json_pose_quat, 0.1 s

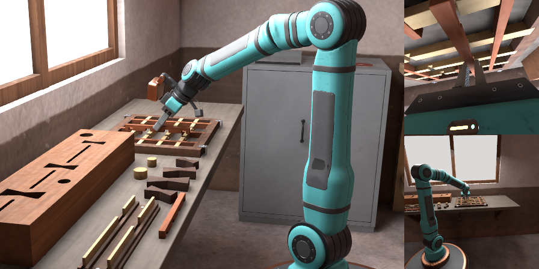R 547 -397 57, 59 -10 -80, 16 99 -1, 13. Camera 369 1407 546, 2 -96 -28, -100 -2 1
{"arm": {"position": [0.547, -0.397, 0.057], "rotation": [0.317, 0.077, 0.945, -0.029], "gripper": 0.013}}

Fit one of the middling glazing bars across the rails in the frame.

{"arm": {"position": [0.548, -0.399, 0.053], "rotation": [0.317, 0.078, 0.945, -0.031], "gripper": 0.000}}
